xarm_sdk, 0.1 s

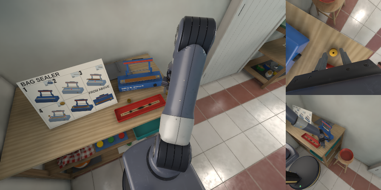R 428 -232 25, 0 0 -100, -69 -73 0, 42. Base. Head -22 54. Camera 9 126 724, 54 -22 -81, -37 -93 0
arm.set_servo_cartesian([428.4, -232.1, 25.4, -179.9, -0.2, -43.5])
arm.set_gripper_position(324)
base.move(0.0, 0.0, 0.0)
head.move(-21.7, 54.4)

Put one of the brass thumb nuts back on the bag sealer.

arm.set_servo_cartesian([428.1, -231.9, 13.9, -179.8, -0.3, -43.5])
